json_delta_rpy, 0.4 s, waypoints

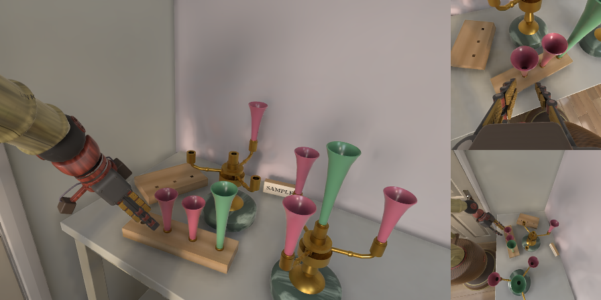R 425 123 105, 48 -18 -86, -29 -96 4, 44. Base. Camera 40 -288 579, 77 43 -47, 51 -86 7

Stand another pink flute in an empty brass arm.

{"arm": {"position": {"x": 56.1, "y": -16.8, "z": -34.1}, "rotation": {"roll": -0.3, "pitch": -0.2, "yaw": 0.1}}}
